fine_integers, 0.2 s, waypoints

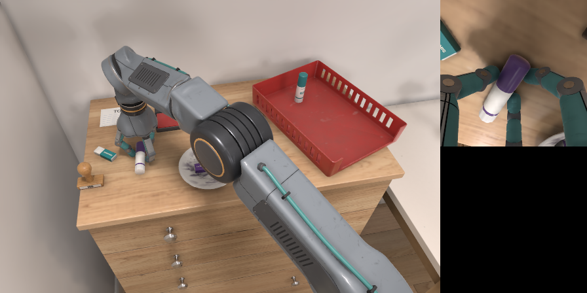R 630 372 16, 0 4 -100, -8 -100 -4, 32, tips 0 -27 147, 18 11 147, -21 13 147. Camera 6 273 682, 67 -11 -74, -18 -98 -1
63018,37160,1618,-31024,1196,-41,3211,0,-2722,14731,1761,1072,14733,-2077,1266,14697

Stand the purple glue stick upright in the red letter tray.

63080,37140,1676,-31009,1192,-83,1755,0,-1915,14428,1172,632,14371,-1270,710,14343
